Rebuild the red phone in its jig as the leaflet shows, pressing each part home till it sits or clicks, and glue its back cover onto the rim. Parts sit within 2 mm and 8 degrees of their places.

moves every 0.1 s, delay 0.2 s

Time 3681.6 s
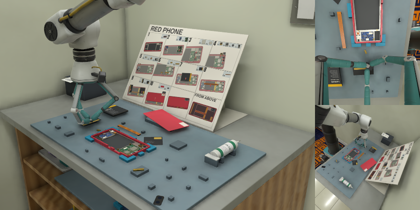C520 R453600467500600500401500484012t500490666i513506667m487506667e501485402

R511501473500538500500
R511500474500537500500
R510501474500536500500
R509500475500535499500
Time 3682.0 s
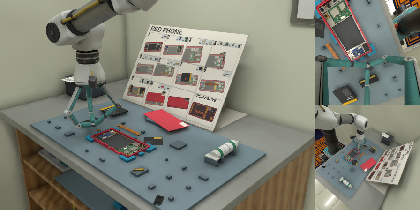C520 R457600458500600500404500527012t500490666i513506667m487506667e506488392

R507501478500531499500e506505476
R506501482500526500500
R504504487500517500500
R502506492499510500500
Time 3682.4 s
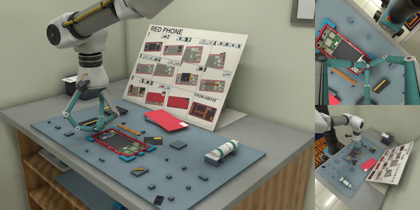C520 R461600450500600500421500562012t500490666i513506667m487506667e508491382

R500506496
R499503499500502500500
hold
hold
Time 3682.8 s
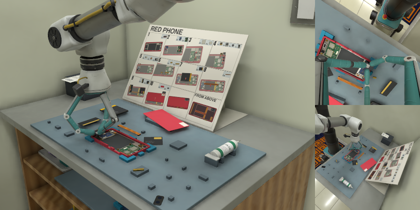C520 R462601448500600499429500571012t500490666i513506667m487506667e509492378

R499501499
hold
hold
hold
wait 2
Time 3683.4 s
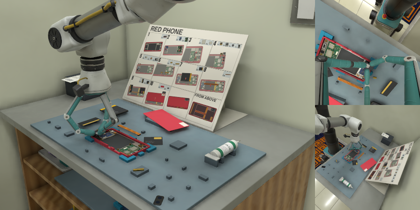C520 R462601448500600500430500571012t500490666i513506667m487506667e509492378

hold
R498502500
R498505500
R498506500500499499500
R499506500
R499504500
R499503499500500500500t500503499i493498497m507498497
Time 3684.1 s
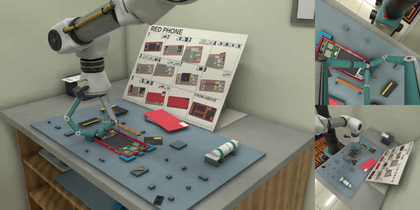C520 R462603448500600500429500571012t500490666i513506667m487506667e509493378

Rt500501500i498499499m502499499
Rt500499500i501500500m499500500
Rt500498500i501501500m499501500
Rt500497500i502501500m498501500
